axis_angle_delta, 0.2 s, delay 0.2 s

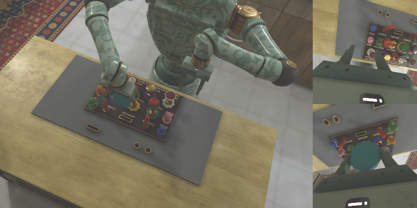R 580 -94 236, -21 0 -98, -1 -100 1, 79. L 448 139 263, 29 0 -96, -1 -100 0, 60. Base. Camera 1063 164 1096, -50 -12 -86, -38 92 9

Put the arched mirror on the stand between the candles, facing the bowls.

right position: -0.2 0.9 -1.6; rotation: -0.90 0.25 0.35 0.1; gripper: 7.5
left position: 0.0 0.1 0.0
base: 0.0 0.0 0.0
